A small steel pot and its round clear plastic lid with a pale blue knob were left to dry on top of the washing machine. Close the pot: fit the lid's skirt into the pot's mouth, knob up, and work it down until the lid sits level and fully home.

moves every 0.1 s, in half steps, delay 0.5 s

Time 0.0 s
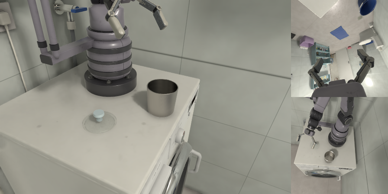C533 R500525347546572449574500567092

hold
R498504501501498502500
R496510501503494503500
R489524506507484508500
R481542513511474513500
R472560518517466520500
R465576522521458525500
R460584524521456531500
R456590527519458538495
R456592527516464547500
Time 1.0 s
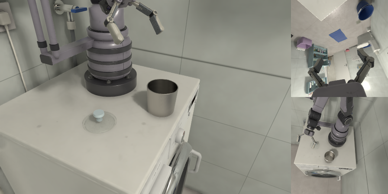C533 R499529348547576455568500573092

R456590527510468554491
R456586527507472557500
R455580530507474559494
R456572534507474557500
R458562539508474554493
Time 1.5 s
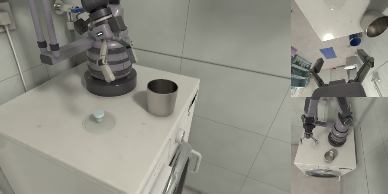C533 R488550355534593487537500593091

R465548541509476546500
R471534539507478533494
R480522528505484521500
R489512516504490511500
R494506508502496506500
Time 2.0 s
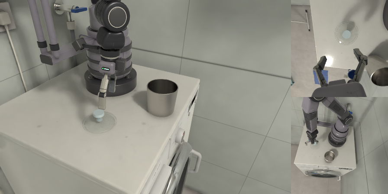C533 R476572363484599496509505599076

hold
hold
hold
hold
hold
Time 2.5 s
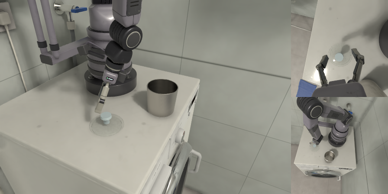C533 R470578371462593497493500600068

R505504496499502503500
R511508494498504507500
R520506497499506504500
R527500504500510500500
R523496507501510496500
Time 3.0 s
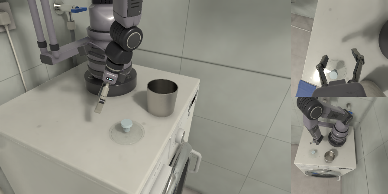C533 R470579371462592497493500600068

R514494510502506493500
R505494509
hold
R500500500
hold
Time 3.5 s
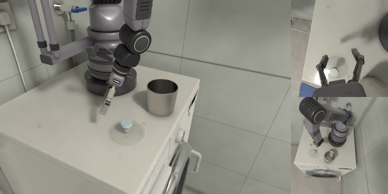C533 R474580370459591498498501600068

hold
R508498497498510507500
R516496499496518512500
R522498503499524503500
R523504505503524491500
R516504503503516491500
hold
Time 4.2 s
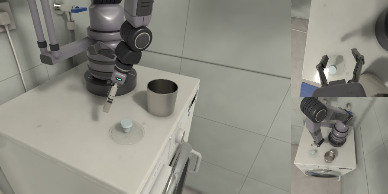C533 R476579372462593500500500600068

hold
hold
hold
R506498500499506504500
R513498502499510509500
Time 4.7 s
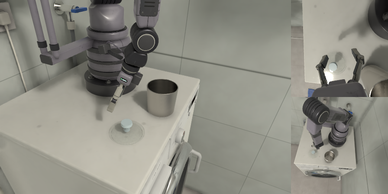C533 R481579372462592507518500598068

R516500505499514503500
R516502505500514494500
R511500502500510494500
R504500501
hold
hold
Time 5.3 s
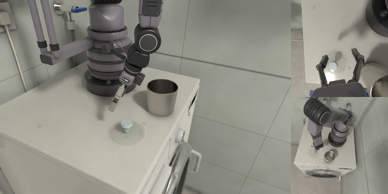C533 R482578372460591508522501597068

hold
R504500492502496499500
R509500484502490499500
R516502471500482500500
R521504461498474501500
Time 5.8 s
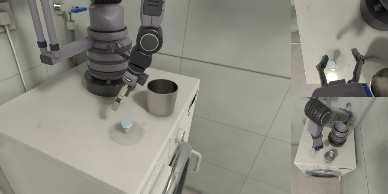C533 R485579373463592511529500596068

R521508461500468500500
R516514465501464502492
R508522474501466502500
R503530484500472500485
R499538490500484500500
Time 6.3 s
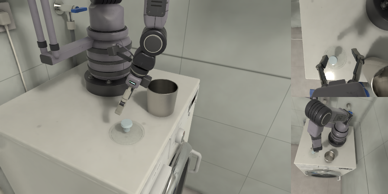C533 R487579368463592508520500598068

R494540496498494501489
R494530500
R497518499
hold
R500502500
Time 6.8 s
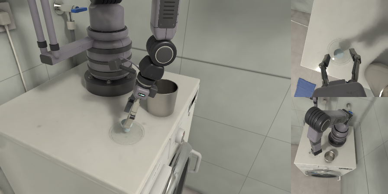C533 R490584362461592498493499600057

R500500500500500500468
hold
hold
hold
hold
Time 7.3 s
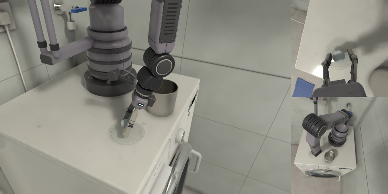C533 R489591361461592496490500600047

hold
hold
hold
R500486500
R501468502500498500500
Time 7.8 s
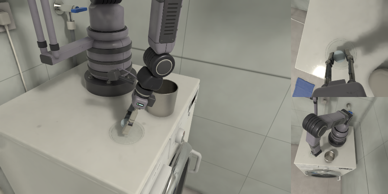C533 R489591361461592496490500600030

R506438506500492500500
R516412511500484500500
R534402525502472499500
R551408540502460499500
R565426556500452500500
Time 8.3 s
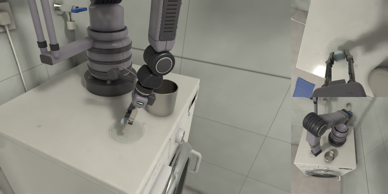C533 R489588361461592496490500599029

R572446571500450500500
R570470582501450502500
R560490585500452500500
R546508575502460499500
R532522559502470499500
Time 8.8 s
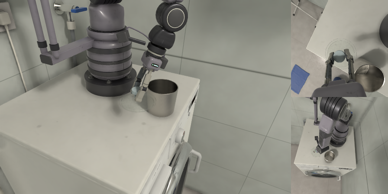C533 R498566368464592487465500594029

R518524534500484500500
R507516515500494500500
R501508504
hold
hold
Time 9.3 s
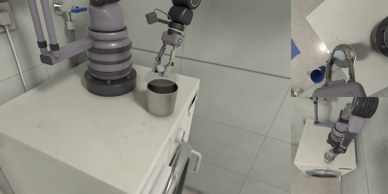C533 R513561388472592473430500571029

R500500500
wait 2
R499504498
R498508494
R498510494
R499512496
R499512498
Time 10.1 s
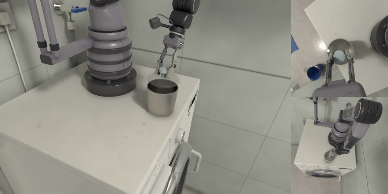C533 R515564391474592472426500568029

R499512498
R500512500
R500512500
R500512500
R500514500
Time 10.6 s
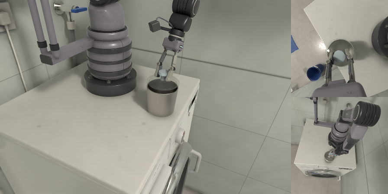C533 R514567390473592472426500568029

R500516500
R500520500
R500522500
R500524500
R500524500
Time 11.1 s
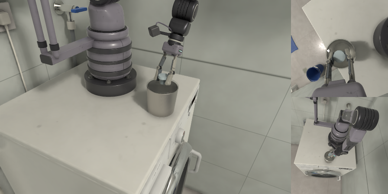C533 R514569390473592471426500568029

hold
hold
R500516500
R500508500
R500502500
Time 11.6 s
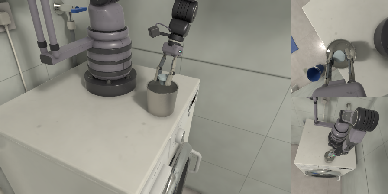C533 R514570390474592471426500568029

R500496500
R500494500
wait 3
R500502500
R500504500500500500515
R500504500
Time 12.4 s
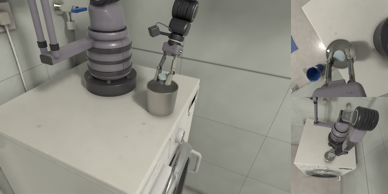C533 R514569390473592472426500568029

hold
hold
hold
hold
R500498500500498500515
R500490500
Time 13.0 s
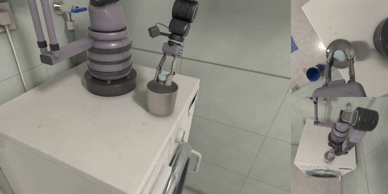C533 R514570390473592472426500568034

R501480502500500500529
R503462503
R506444504500500500531
R510436509
R510438511500500500517
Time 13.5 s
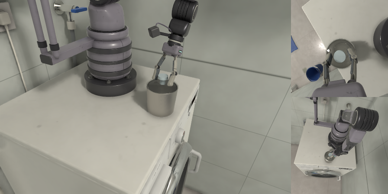C533 R514570390474592472426500567045

R508454510
R504472507
R503488503
hold
R500500500
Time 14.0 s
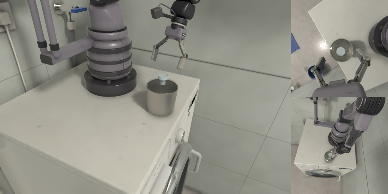C533 R516557391474592471426500567088

hold
hold
hold
hold
hold
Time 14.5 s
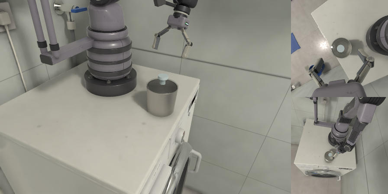C533 R517551393474592471426500567092

hold
hold
hold
hold
hold
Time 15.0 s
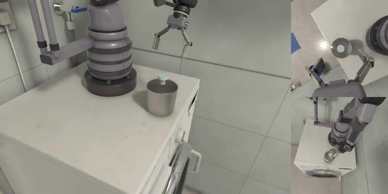C533 R517551393474592471426500567092

done
